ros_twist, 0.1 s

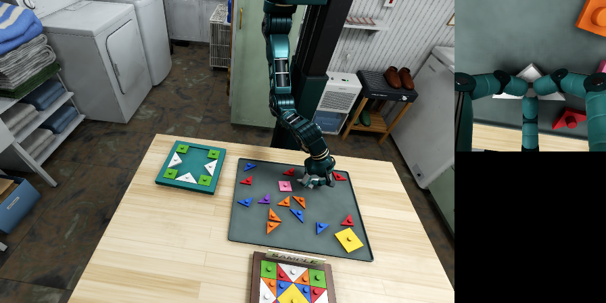R -8 535 16, 0 0 -100, 89 -46 0, 9, tips 0 -12 135, 11 6 136, -11 7 136. Base. Camera 379 1023 732, -8 -68 -73, -100 8 4

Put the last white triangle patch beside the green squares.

twist: {linear: {x: 0.089, y: 0.023, z: 0.157}, angular: {x: 0.00, y: 0.00, z: 0.00}}
gripper: {position: 0.000}
thumb: {thumb_x: 0.000, thumb_y: 0.000, thumb_z: 0.000}
index: {index_x: 0.000, index_y: 0.000, index_z: 0.000}
middle: {middle_x: 0.000, middle_y: 0.000, middle_z: 0.000}
cmd_vel: {linear: {x: 0.000, y: 0.000}, angular: {z: 0.00}}
